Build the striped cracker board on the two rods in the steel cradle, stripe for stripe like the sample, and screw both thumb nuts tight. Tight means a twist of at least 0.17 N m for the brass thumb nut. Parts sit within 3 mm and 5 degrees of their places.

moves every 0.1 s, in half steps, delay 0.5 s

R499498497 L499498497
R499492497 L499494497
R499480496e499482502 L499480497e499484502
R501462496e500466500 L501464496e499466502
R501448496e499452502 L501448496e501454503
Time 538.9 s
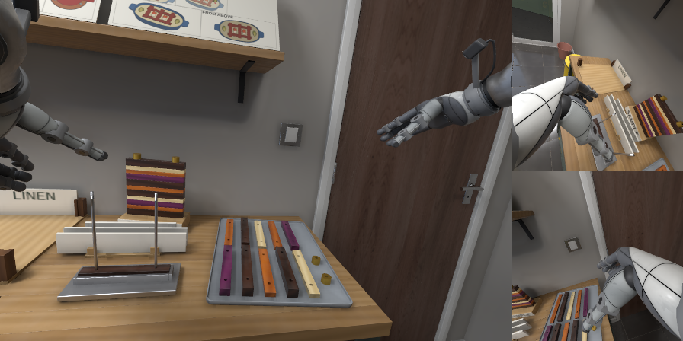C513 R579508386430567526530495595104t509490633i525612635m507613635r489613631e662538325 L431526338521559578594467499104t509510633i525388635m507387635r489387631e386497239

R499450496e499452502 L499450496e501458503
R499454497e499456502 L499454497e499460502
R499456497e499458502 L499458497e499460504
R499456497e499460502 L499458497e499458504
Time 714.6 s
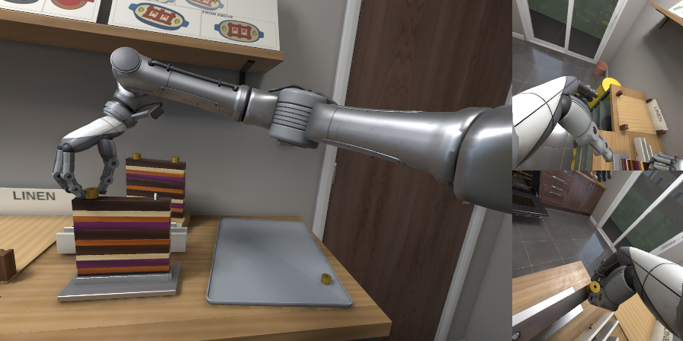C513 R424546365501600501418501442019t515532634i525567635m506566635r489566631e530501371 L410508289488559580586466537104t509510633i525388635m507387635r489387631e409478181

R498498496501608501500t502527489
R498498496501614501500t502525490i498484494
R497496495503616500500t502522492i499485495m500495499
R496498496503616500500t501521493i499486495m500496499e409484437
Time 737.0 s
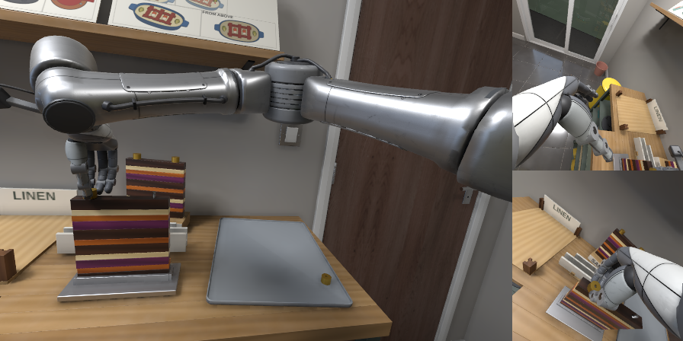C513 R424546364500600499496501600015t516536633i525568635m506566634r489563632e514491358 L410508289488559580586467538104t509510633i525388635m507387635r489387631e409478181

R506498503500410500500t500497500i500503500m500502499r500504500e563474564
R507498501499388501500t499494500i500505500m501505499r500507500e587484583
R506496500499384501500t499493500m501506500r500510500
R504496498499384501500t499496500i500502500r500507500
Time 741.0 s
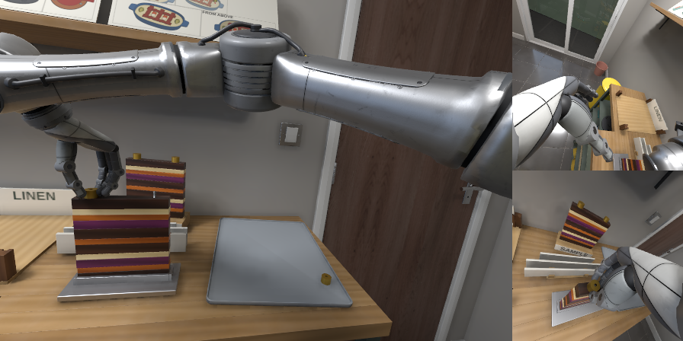C513 R424546364500600500544500590018t516535633i525572636m506566634r489565632e502487344 L410508290488559580586467538104t509510633i525388635m507387635r489387631e409478181

R506500500499384501500i500498500m500499500e589498574
R506498500499386501500i500497501m500497500
R504496501496386502500
R504498501496386502500i500498500m500497500e571520547
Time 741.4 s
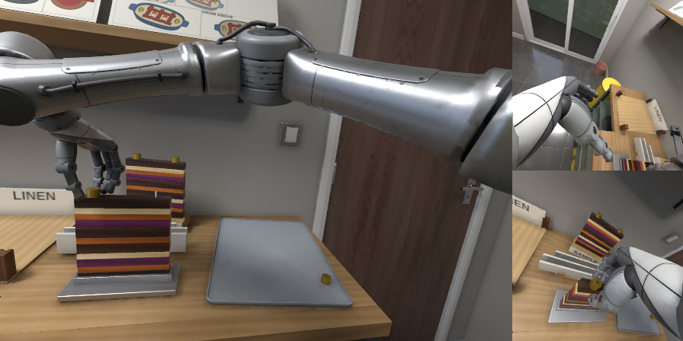C513 R424546364501600501499500600034t515528634i525578635m507578635r489575632e512482354 L410508289488559580586466537104t509510633i525388635m507387635r489387631e409478181

R504498504497392503500
R503496505497398503500
R502496504496404502500
R499496501496408502500e486558506
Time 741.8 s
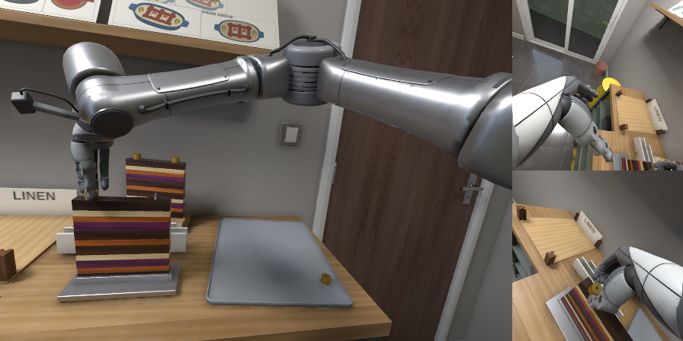C513 R424546364501600501432500574032t515528634i525576635m507576635r489575632e526482365 L410508289488559580586467537104t509510633i525388635m507387635r489387631e409478181

R500496500496408502500m500498500r500498500e465592501
R503500503497402500500t500503500i500496500m500495500r500494500
R503500503497396500500t501507500i500492500m500495500
R503498497497424500500t501506500i500496500m500495500r500494500
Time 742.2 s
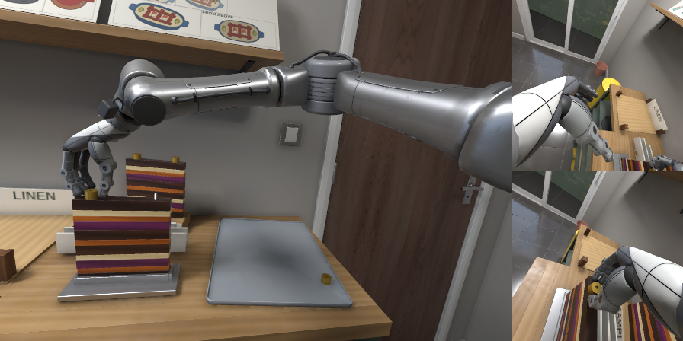C513 R425546364501600501400501506030t515527634i525574635m507574635r489575632e538485372 L410508289488559580586467538104t509510633i525388635m507387635r489387631e409478180

R504500493496470499500t500503500i500501500m500495500r500496500
R505498497500532497500i500498500m500499500r500496500
R506498500500582497500t501513496i499491498m499497498r500496500
R508498500500604500500t502524491i498484495m499495497
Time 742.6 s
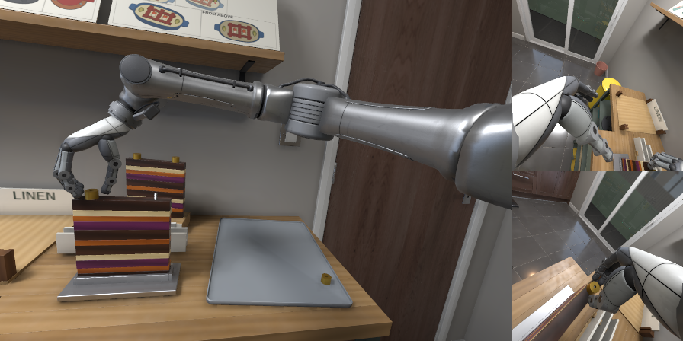C513 R424546365499600502425500434024t515530634i525571635m507570635r489570632e528501370 L410508290488559580586467538104t509510633i525388635m507387635r489387631e409478181

R505498497499604501500t503528489i498483494m499493497e552454520
R503498494499602501500t502524491e526464507
R500498494499602501500t502524491i498482494r500498500e503492500
R497498495500604503500t502522492i497483494
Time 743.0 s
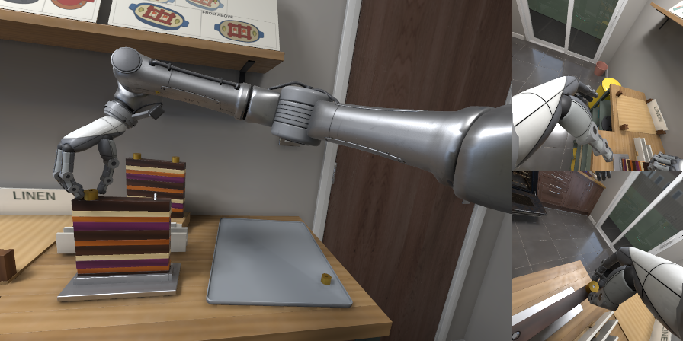C513 R424546365501600501417501444018t516533634i525569636m507566635r489565632e531500372 L410508289488559580586467537104t509510633i525388635m507387635r489387631e409478180

R498498496501608501500t501521493i497485495m501498500
R498498496503614500500t501518494i498487496m501499500
R496498496503616500500t501516494i499488496m501500500
R496500496503618500500t500514496i499489497e404494436
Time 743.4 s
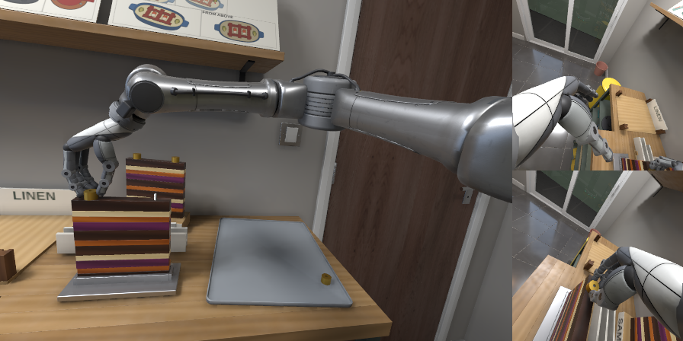C513 R425546364501600500401501514013t516536633i525568635m506562633r489563632e538493375 L410508289488559580586467537104t509510633i525388635m507387635r489387631e409478180

R497500497501618499500t500512496i498490497e398488422
R497500497501618499500t500508498i499493498
R499500499503616497500t500502499i500498499m500500501e398492398
R500500497503602497500t500500499i500501500m500501500e408480393
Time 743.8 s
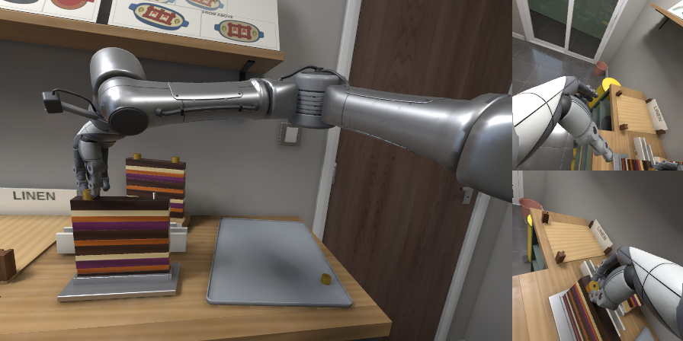C513 R425546364500600499440501580013t516536633i525568635m507563634r489561632e528493369 L410508289488559580586467538104t509510633i525388635m507387635r489387631e409478181

R501498496503562497500t500500499r500501500
R503496497503524500500i500502500m500500499r500502500
Rt500500501m500499499
Rt500497500i500504500m500502499r500504500
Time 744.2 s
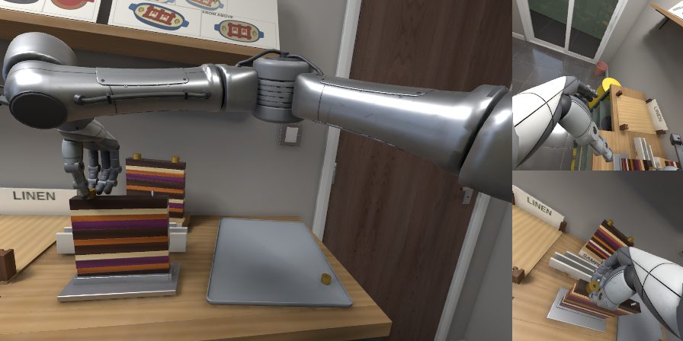C513 R424546364500600499519501598015t516535634i526567635m507563634r489561632e509490353 L410508289488559580586467538104t509510633i525388635m507387635r489387631e409478181

R503498500500500500500t499494501i500505500m500507500r500508500
R500498497500474500500i499504500m500508500r500509500e515490513
R503498497500436500500m500506501r500509500
R507496501500412500500m500502501r500505500
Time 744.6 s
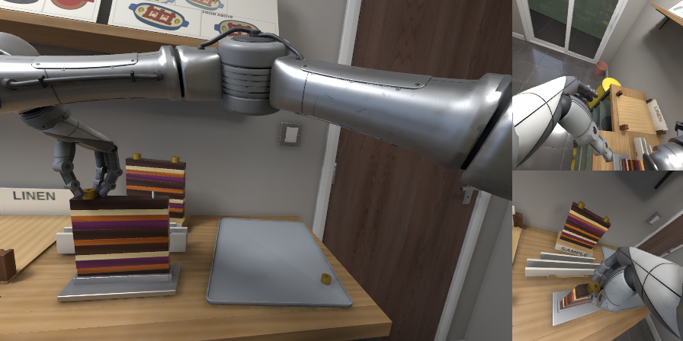C513 R424546364500600500545500589019t516533633i526570635m507567634r489563632e502488345 L410508289488559580586467538104t509510633i525388635m507387635r489387631e409478181

R509496502499404501500e573484568
R507496501499404501500m500499500e574490564
R506498500499406501500
R503500500499430501500
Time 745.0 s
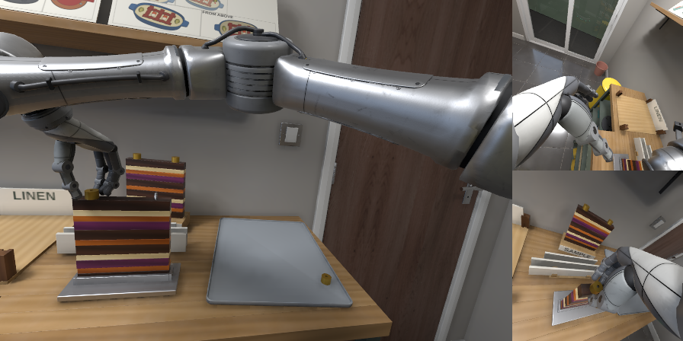C513 R423546364500600501525499597031t515528634i525574635m507575635r489573632e507486349 L410508289488559580586466537104t509510633i525388635m507387635r489387631e409478181

R503504500
hold
R503502500497500500500
hold
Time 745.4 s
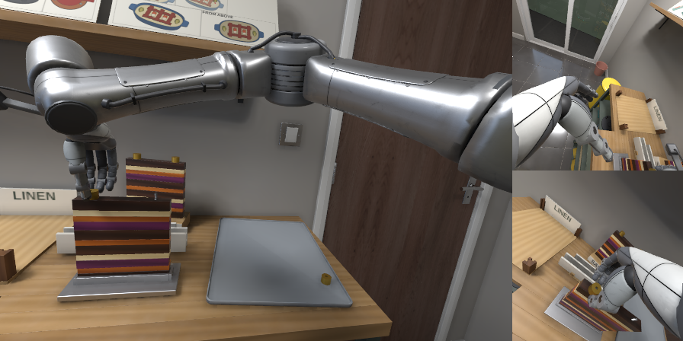C513 R424546364501600501466499594031t515527634i525574635m507575635r489575632e518483359 L411508289488559580587467537104t509510633i525388635m507387635r489387631e409478181

Rr500498500
Rt501504500i500496500m500496500r500495500
Rt501507500i500492500m500493500r500492500
Rt502510500i500490500m500490500r500493500
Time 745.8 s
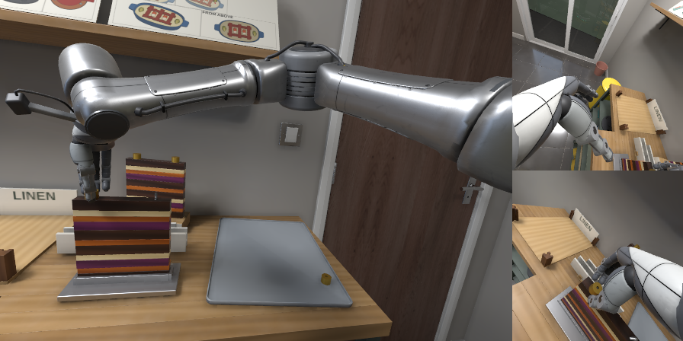C513 R424547364500600500446500584031t515527634i525574635m507574635r489575632e525484365 L410508289488559580586466538104t509510633i525388635m507387635r489387631e409478180

Rt500503500i500497500m500499500
Rt501509497i499495498m500500499r500498500
Rt502522492i498489495m499497498
Rt503532487i498482493m499493497
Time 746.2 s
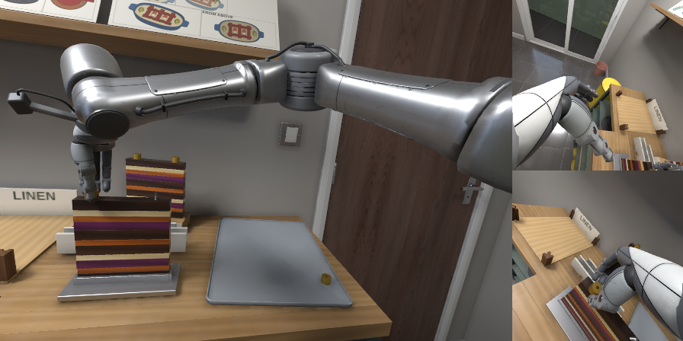C513 R424547364500600500446500584024t515530634i525571635m507571635r489570632e526484365 L410508289488559580586467537104t509510633i525388635m507387635r489387631e409478181

Rt503529488i498481493m500493497
R501498499500530500500t503529488i498479492m500491497r500498500
R500498497500572500500t502528488i498478492e438498453
R498498496500598500500t502528488m500490496r500498500
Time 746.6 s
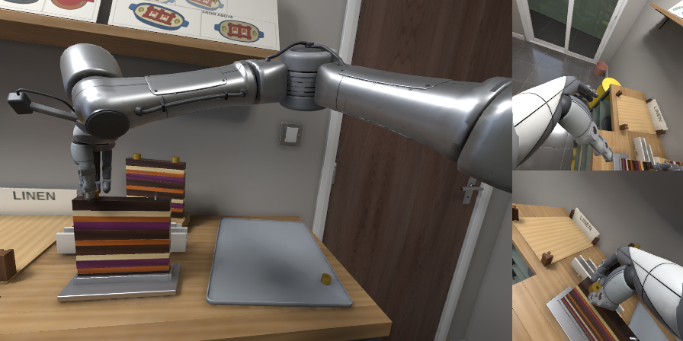C513 R424547364501600500446500584019t516533634i525569636m507568635r489566632e526484365 L410508289488559580586467537104t509510633i525388635m507387635r489387631e409478181

R500496497501604499500t502525490i498483494
R501496499501576499500t501512496i498494498m500495498
R504498498501538499500t500501500i499503501m499498500r500501500
Rt500499500i500506501m499498499r500502500
